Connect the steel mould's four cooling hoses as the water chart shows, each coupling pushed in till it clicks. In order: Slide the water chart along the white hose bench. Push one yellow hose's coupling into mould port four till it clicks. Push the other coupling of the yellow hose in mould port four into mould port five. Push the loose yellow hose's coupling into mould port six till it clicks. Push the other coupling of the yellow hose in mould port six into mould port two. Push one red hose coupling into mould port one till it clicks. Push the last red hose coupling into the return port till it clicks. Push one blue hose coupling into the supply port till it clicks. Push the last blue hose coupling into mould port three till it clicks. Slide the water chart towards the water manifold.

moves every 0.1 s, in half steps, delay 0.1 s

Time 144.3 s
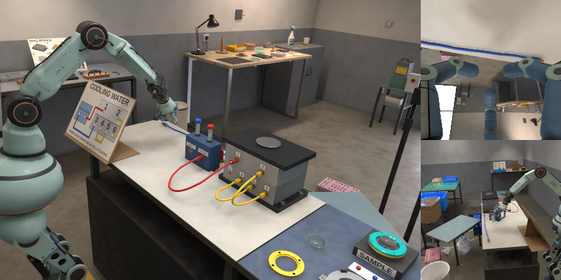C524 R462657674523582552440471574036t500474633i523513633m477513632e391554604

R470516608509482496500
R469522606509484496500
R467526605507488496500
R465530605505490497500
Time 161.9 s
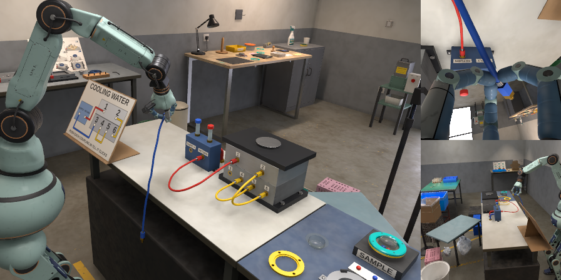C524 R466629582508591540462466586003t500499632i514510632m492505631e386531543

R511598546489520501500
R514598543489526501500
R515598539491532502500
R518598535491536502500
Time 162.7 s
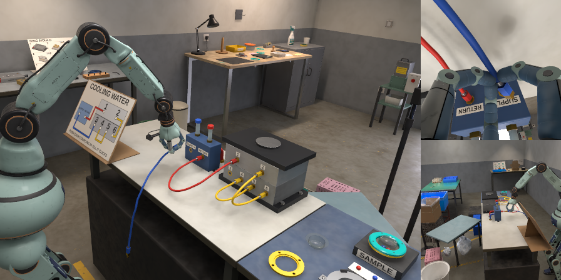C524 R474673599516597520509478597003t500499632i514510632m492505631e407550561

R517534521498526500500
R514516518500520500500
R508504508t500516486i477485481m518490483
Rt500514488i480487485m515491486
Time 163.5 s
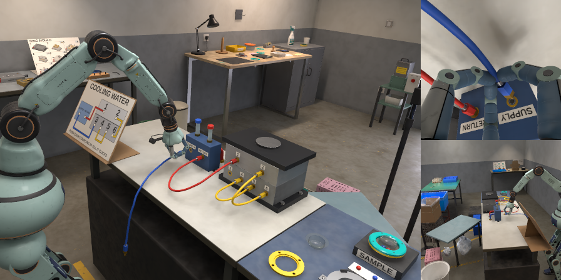C524 R476676602518597518520479596003t500499633i514510632m492505631e409555564

hold
R507498506498504501500
R512496509497508503500
R512498509497508503500
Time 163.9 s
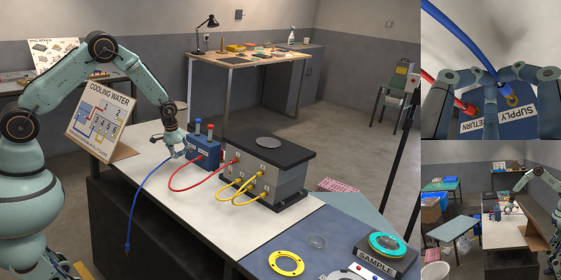C524 R478676603518597516524480595003t500499633i514510632m492505631e410556565

R512498509495506503500
R507498506
R501498502500502502500
hold
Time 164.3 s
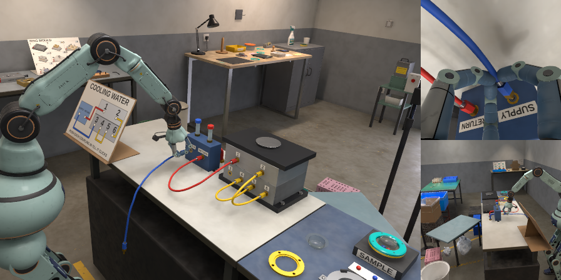C524 R479675604516598513526482595003t500499633i514510632m492505631e411557566

R500500498
hold
hold
hold
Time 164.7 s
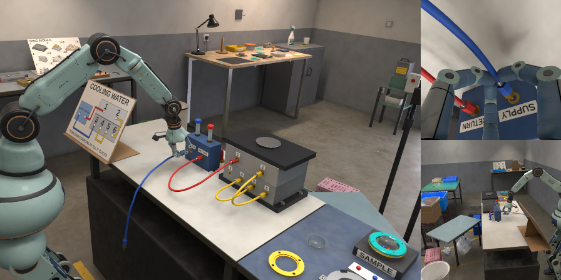C524 R479675604516598514527482595003t500499633i514510632m492505631e411557566

hold
R505502505
R508504508
R509504506
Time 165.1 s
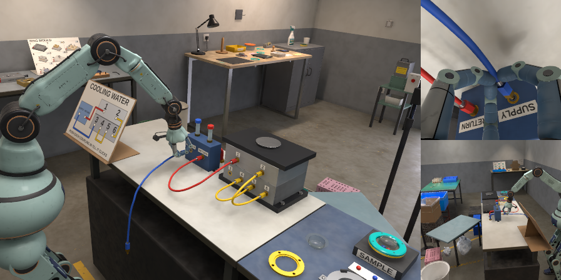C524 R480676605516598514527482595003t500499633i514510632m492505631e411558566

R509504506
R509502506
R509502506
R505500505
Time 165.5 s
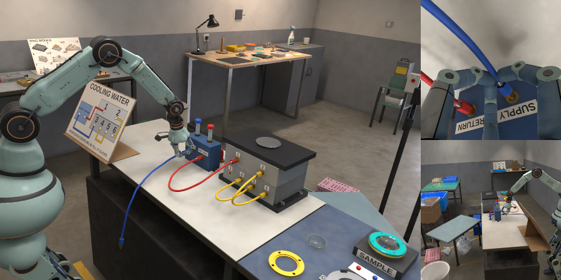C524 R481676606516598513527483595003t500499633i514510632m492505631e412560567

Rt500516486i478486481m517490483
Rt500518484i476484479m519489481
Rt500519482i474483476m521488478
hold
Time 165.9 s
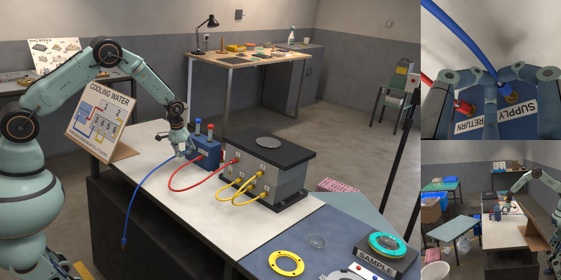C524 R481676606516598514527482595003t500499632i514510632m492505631e412560567

hold
hold
hold
R505498503498500501500
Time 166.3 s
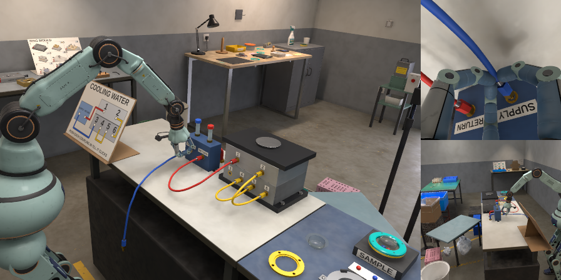C524 R481676606516598513527483595003t500499632i514510632m492505631e412560567

R507498506
R507500506503500497500
R505500505509500490500
R503500503513500489500
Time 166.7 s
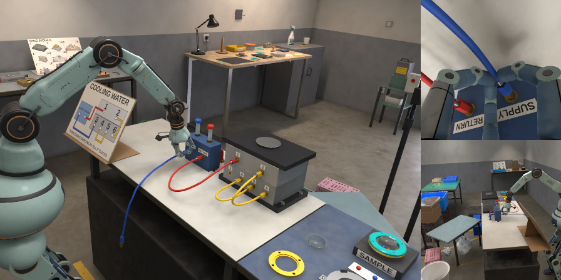C524 R482676607519597516526480594003t500499632i514510632m492504631e412559567

R502500500511500488500
R502500500506500491500
hold
R502498500
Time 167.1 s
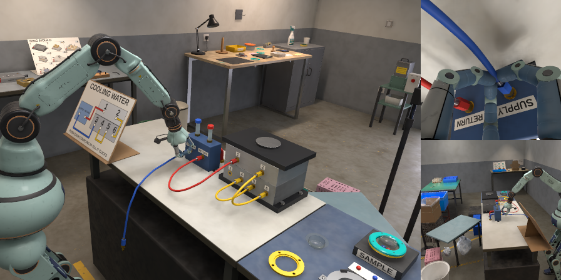C524 R482676607524595521524473593003t500499632i514510632m492505631e411558566

hold
hold
hold
hold
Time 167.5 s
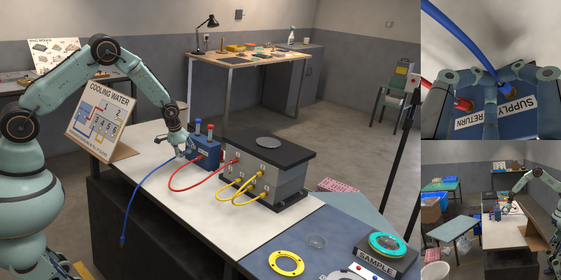C524 R482676607524595521524473593003t500499632i514510632m492505631e411557566

hold
R500498502500502502500
R501498504497504503500
R506500508
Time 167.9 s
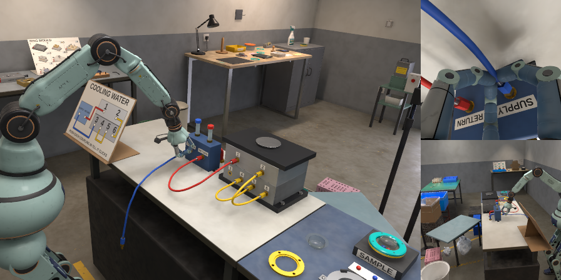C524 R482676607523595519526475593003t500499632i514509632m492504631e411558566

R512500511
R517498515
R518498517
R516500517
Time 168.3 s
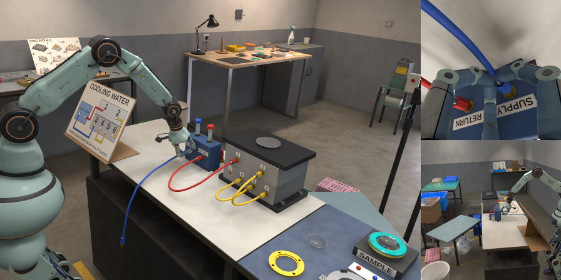C524 R484676608523595519526475593003t500498633i514508632m492503631e412559567

hold
R505500503
R500502498
R497502495
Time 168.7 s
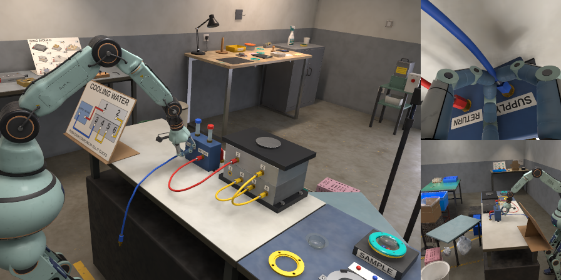C524 R484676608523595519526475593003t500498632i514509632m492504631e412559567

R493502494
Rt500520482
R497500497t500518484i476485479m519489480
Rt500519482i474483476m521488477
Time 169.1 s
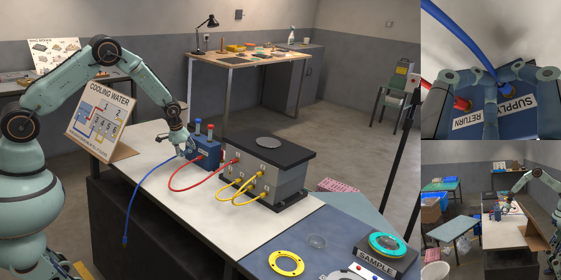C524 R483676608523595519526475593002t500499633i514510632m492505632e412558567

hold
hold
hold
hold
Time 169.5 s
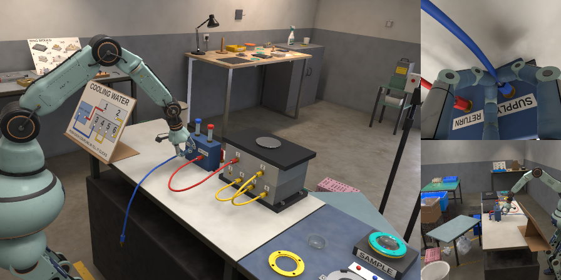C524 R483676608523595519526475593002t500499633i514510632m492505632e412558567

hold
hold
hold
hold
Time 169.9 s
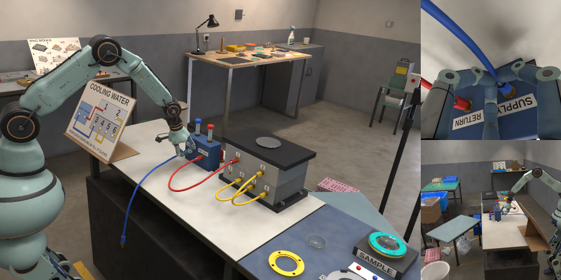C524 R483676608523595519526475593002t500499633i514510632m492505632e412558567

hold
hold
hold
hold
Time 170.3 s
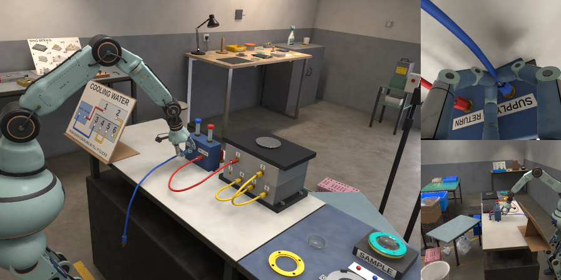C524 R483676608523595519526475593002t500499633i514510632m492505632e412558567

hold
hold
hold
hold
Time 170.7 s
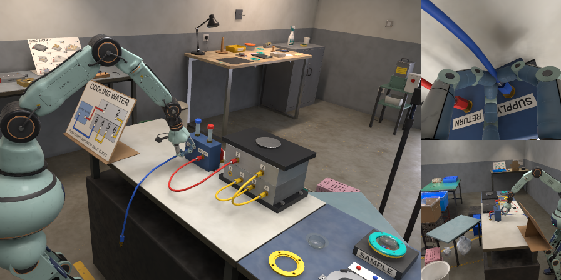C524 R483676608523595519526475593002t500499633i514510632m492505632e412558567

hold
hold
hold
hold
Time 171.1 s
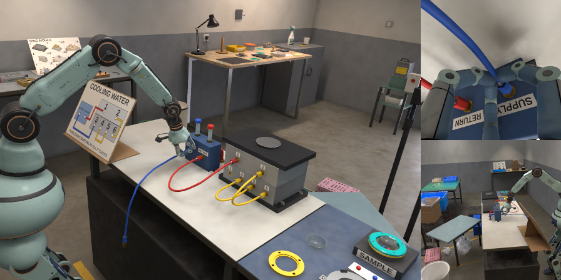C524 R483676608523595519526475593002t500499633i514510632m492505632e412558567

hold
hold
hold
hold
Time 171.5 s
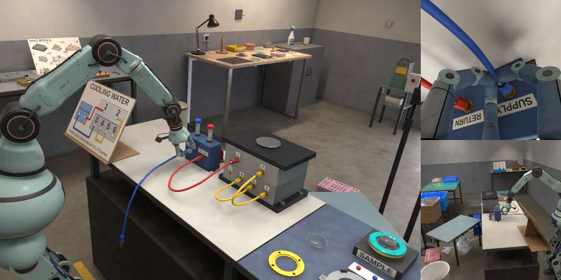C524 R483676608523595519526475593002t500499633i514510632m492505632e412558567

hold
hold
hold
hold
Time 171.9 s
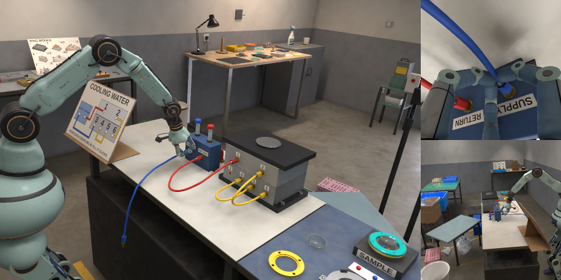C524 R483676608523595519526475593002t500499633i514510632m492505632e412558567

hold
hold
hold
hold
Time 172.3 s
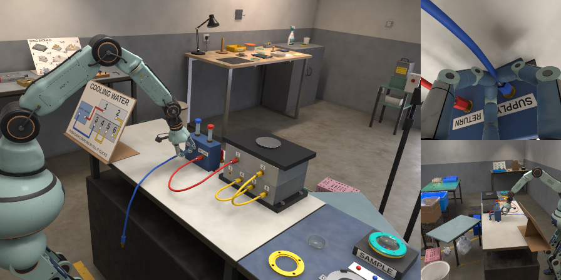C524 R483676608523595519526475593002t500499633i514510632m492505632e412558567

hold
hold
hold
hold
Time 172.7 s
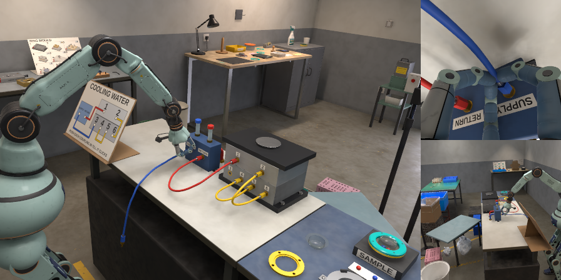C524 R483676608523595519526475593002t500499633i514510632m492505632e412558567

hold
hold
hold
hold
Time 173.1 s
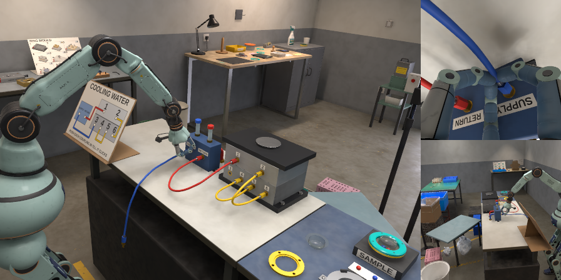C524 R483676608523595519526475593002t500499633i514510632m492505632e412558567

hold
hold
hold
hold
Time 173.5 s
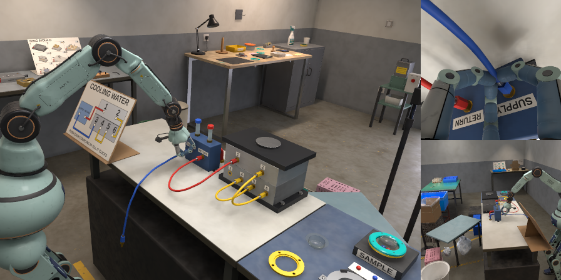C524 R483676608523595519526475593002t500499633i514510632m492505632e412558567

hold
hold
hold
hold
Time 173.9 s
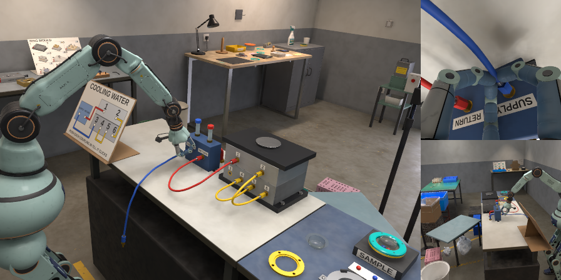C524 R483676608523595519526475593002t500499633i514510632m492505632e412558567

R499500498
Rt500512487i479486482m516491483
Rt500495496i492494493m502499494
R497500497t500479500i506502499m489507500
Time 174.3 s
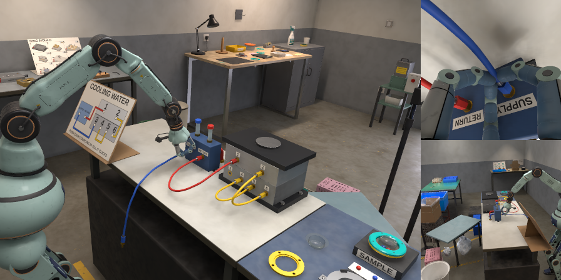C524 R483676608523595519526475593004t500497632i514509632m492504631e412558567

R492498492t500477501i508504501m486509502
R486494488t500477502i509505501
R487482486t500491500i506503501
R484472483t500499499i502501500
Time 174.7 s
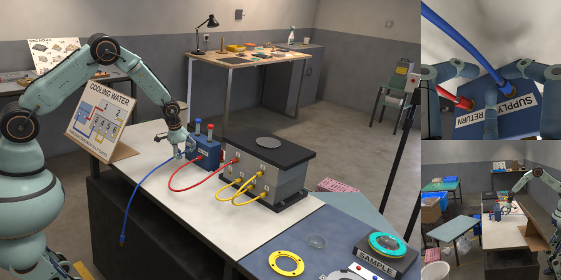C524 R481674606523595519526475593037t500472633i523513633m479512633e410556565

R477462478501502502500t500502500
R472456466502504509500
R466462440502506515500
R460476413503508521500
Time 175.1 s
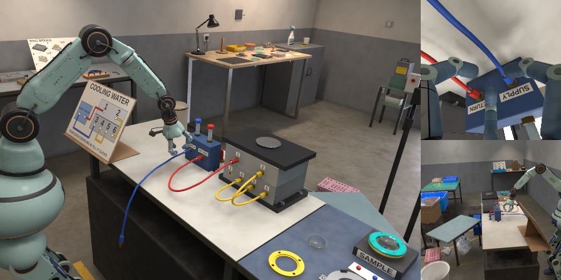C524 R475666598519596520530475592037t500474633i523513632m478513633e404548559

R458484398506510524500
R459490395506510526500
R460496391506510526500
R460504391508510527500
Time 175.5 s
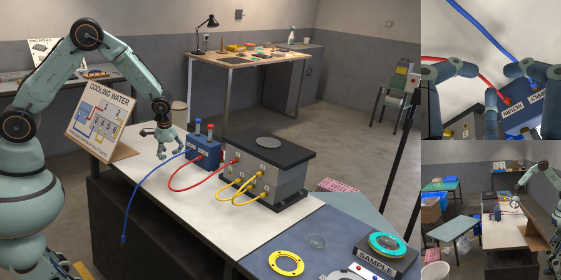C524 R464663572501597525543477587037t500474633i523513632m478513633e403542548

R460512389508510527500
R462516389508510527500
R464520392508510527500
R464524392510512527500
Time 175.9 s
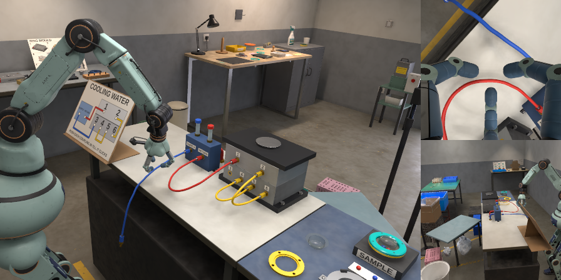C524 R456666551487594531552480583036t500474633i523513632m478513633e407543536

R464528390510512525500
R464532392510510525500
R464544400512510528500
R465562411513512530500
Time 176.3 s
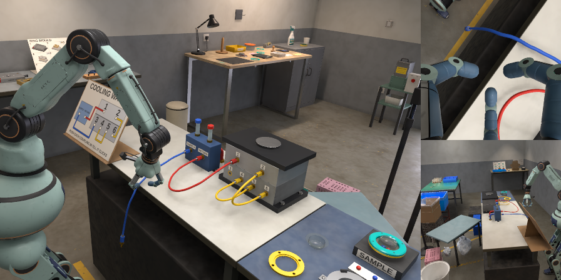C524 R447675526470585543564484575036t500474633i523513632m478513633e415551520

R471584435515514531500
R477600461515514531500
R484610490516512527500
R489616510515512522500
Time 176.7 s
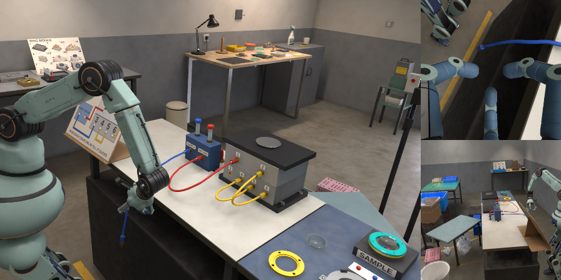C524 R443694519459572555573490568036t500474633i523513632m478513633e428575506

R495614521513512520500
R495614528513512520500
R495612528513510520500
R495610528514510518500
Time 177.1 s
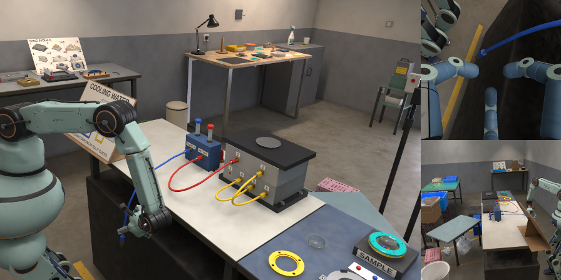C524 R441718525452558566579496561036t500474633i523513632m478513633e437605502

R496600524514510516500
R495586519513510514500
R498564516508508508500
R499542512505506505500
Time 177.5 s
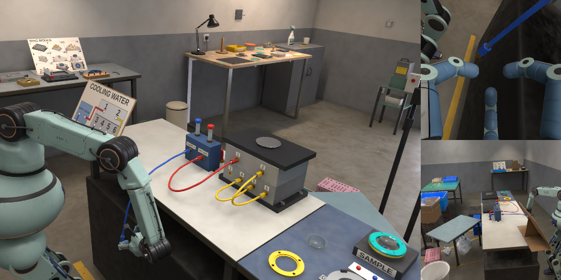C524 R440738530451545574583500555036t500474633i523513632m478513633e436632502

R500522506
hold
hold
hold
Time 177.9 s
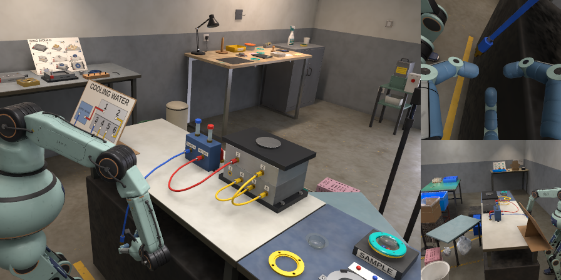C524 R441740530451545575584500554036t500474633i523513632m478513633e435635502

R489500510502502507500
R476500523504504516500
R464500534505504522500
R461500540506506524500
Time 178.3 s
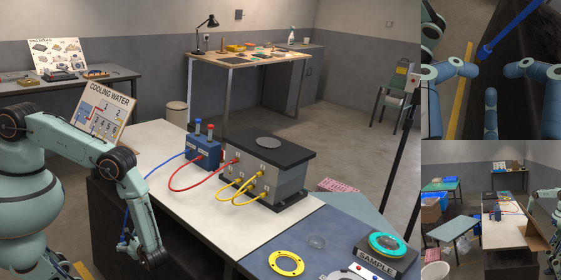C524 R435739536448536578585509552036t500474633i523513632m478513633e435638503

R465500539506504518500
R473502534504502509500
R482502529
R486502523
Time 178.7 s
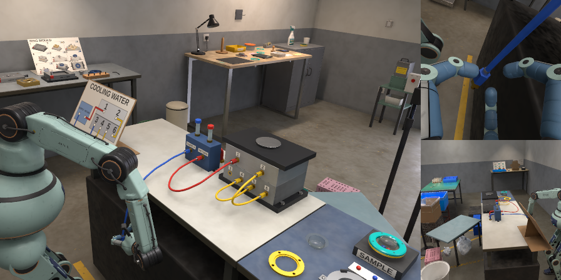C524 R429740543448531579585513551036t500474633i523513632m478513633e436639507

R491500512
R497500503
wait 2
R501500502t500505500i496498500m504497500
R501502502
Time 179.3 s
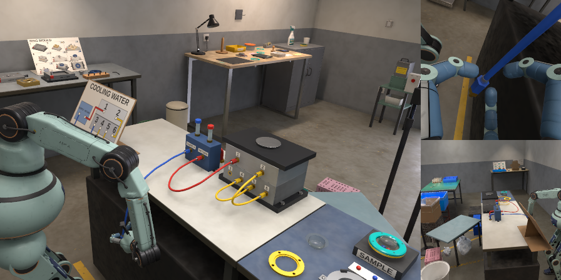C524 R429740544448531579585513551036t500474633i523513632m478513633e436639508

Ri496498500m505497500
Rt500503500i496498500m505498500
Rt500503500i496498500m505498500
Rt500503500i496497500m505497500
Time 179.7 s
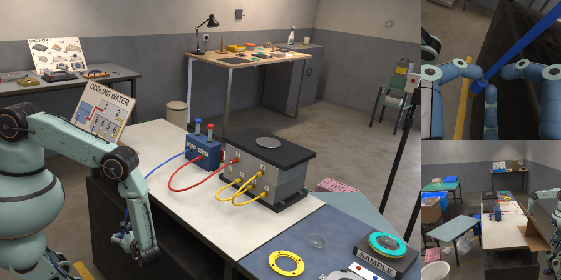C524 R429740544448531579585513551023t500480633i517510632m484509633e436639508

Rt500504500i496497500m505497500
Rt500504500i496497500m505497500
Rt500499499i496498500m500500499
Rt500498499i495498500
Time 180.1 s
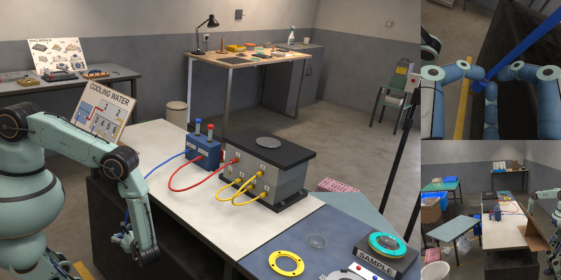C524 R429740544448531579585513551016t500483634i513507633m488508634e436639508

Ri495498500
Ri495497500
Ri495497500
Ri495497499
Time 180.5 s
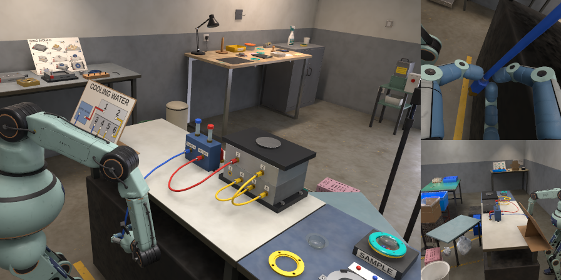C524 R429740544448531579585513551014t500480633i508505633m487508632e436639508

Ri495497499
Ri495496499
Ri495496499
Rt500505498i495497496m503498498
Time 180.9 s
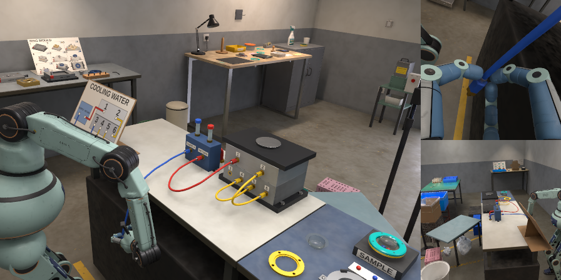C524 R429740544448531579585513551012t500480633i505503634m487508632e436639508

Rt500510495i489493489m510494493
Rt500512493i487492487m512492491
Rt500510494m510493493
Rt500510495
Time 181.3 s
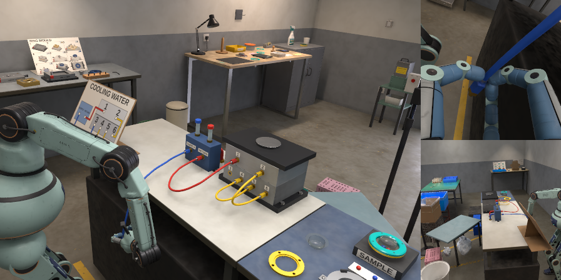C524 R429740544448531579585513551005t500483632i503503632m491506630e436639508

hold
hold
R500492500
R500480500i487492489
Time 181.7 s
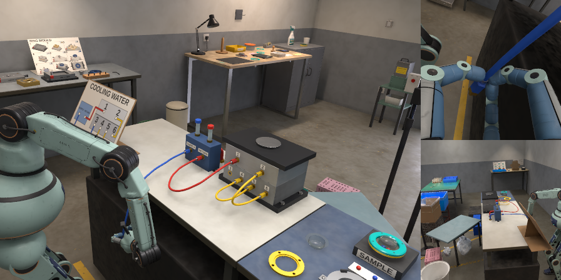C524 R429740544448531579585513551005t500483632i503503632m492506630e436638508

R500470498498496500500
R503464497496492499500m509493493
R507450489494490499500t500511494i486491488m510492492
R510436476492488498500t500513492i484490484m513491489
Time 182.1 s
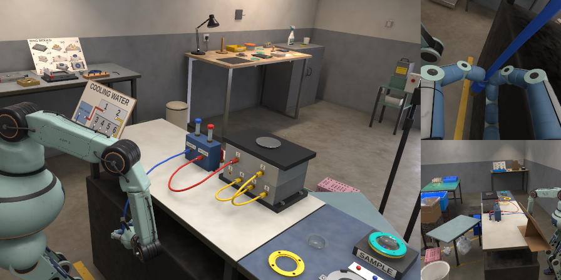C524 R429733544445533577583514554005t500483632i503503633m492507630e438628509

R516420463492486500500t500515490i481488481m515490486
R521408452492484500500t500517489i479487478m517488484
R522402446492482498500t500519487i478486475m519487481
R525398444490480498500t500520485i476485472m521486478
